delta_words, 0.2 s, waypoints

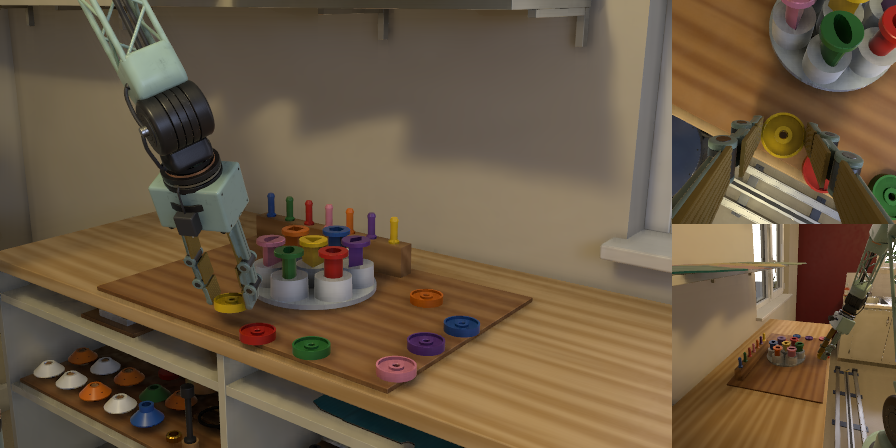R -178 473 1278, 14 91 39, 94 -1 -33, 57. Base. Camera 1423, 0 27 96, 100 0 0

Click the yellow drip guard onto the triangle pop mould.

R right 14 up 43 away 19 cw 2 tipleft 1 close 10 B500500500
